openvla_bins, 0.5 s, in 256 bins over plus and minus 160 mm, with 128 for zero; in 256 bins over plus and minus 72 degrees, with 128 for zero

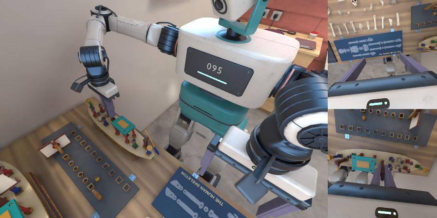R -227 18 658, -3 69 72, -77 -48 42, 11. L 153 183 353, -3 69 72, -78 -47 42, 128. Base. Camera 644, 3 -69 -72

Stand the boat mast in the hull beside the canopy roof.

128 134 134 128 127 129 0 128 128 128 128 128 128 255 128 128 128
